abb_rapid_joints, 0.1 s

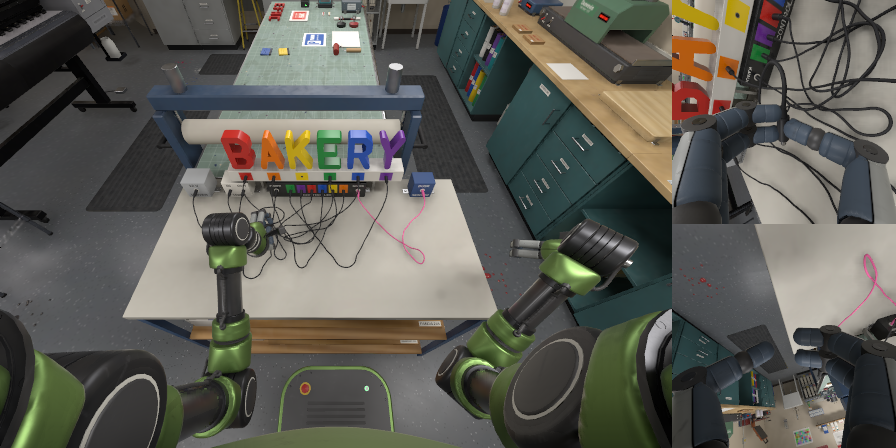R joints 43 7 134 -11 -104 -120, 423 -486 175, 49 11 -86, 11 98 19, 18, tips 0 -18 130, 12 17 130, -12 17 130. L joints 2 -1 127 14 -111 13, 550 204 118, 81 -5 -59, -58 -27 -77, 2, tips 0 9 125, 12 -10 130, -12 -10 131. Torso joints 585. Base. Head 0 55. Camera 105 -1 760, 57 0 -82, 0 -100 0
T_ROB_R: MoveAbsJ [42.8,6.7,134.4,-11.0,-103.7,-119.9], vmax, fine, tool0;
T_ROB_R: g_MoveTo 17.7;
T_ROB_R: Set_thumb [0.0,-17.9,129.6];
T_ROB_R: Set_index [11.5,16.9,130.2];
T_ROB_R: Set_middle [-11.5,16.9,130.0];
T_ROB_L: MoveAbsJ [2.4,-1.2,127.5,13.6,-111.3,12.9], vmax, fine, tool0;
T_ROB_L: g_MoveTo 1.8;
T_ROB_L: Set_thumb [0.0,8.6,125.0];
T_ROB_L: Set_index [11.5,-10.3,130.1];
T_ROB_L: Set_middle [-11.5,-10.3,130.6];
Set_torso [585.2];
Set_base [0.0,0.0,0.0];
Set_head [-0.1,55.0];

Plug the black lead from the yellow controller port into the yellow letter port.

T_ROB_R: g_MoveTo 18.0;
T_ROB_R: Set_thumb [0.0,-18.0,129.4];
T_ROB_R: Set_index [11.5,17.6,130.3];
T_ROB_R: Set_middle [-11.5,17.6,130.2];
T_ROB_L: MoveAbsJ [-1.7,2.4,124.0,0.5,-111.4,-8.8], vmax, fine, tool0;
T_ROB_L: g_MoveTo 0.0;
T_ROB_L: Set_thumb [0.0,-7.5,113.0];
T_ROB_L: Set_index [11.5,6.3,119.6];
T_ROB_L: Set_middle [-11.5,7.8,119.3];
